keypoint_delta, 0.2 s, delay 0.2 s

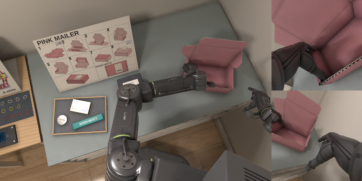R 484 923 250, -17 97 20, 30 -14 94, 61, tips 13 -11 103, 13 89 104, 5 37 62, -9 33 56, -18 33 50. L 270 1029 409, -7 100 2, -11 1 -99, 60, tips 13 10 103, 13 -89 104, 5 -36 62, -8 -34 56, -18 -33 50. Base. Camera 1888, 0 95 30, 100 0 0

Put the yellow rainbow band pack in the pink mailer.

R499500500t499500500i500500500m500500500r500501500l500499500 L414500481498501495499501504t500500500i500500500m500500500r500500500l500500500 B500500500
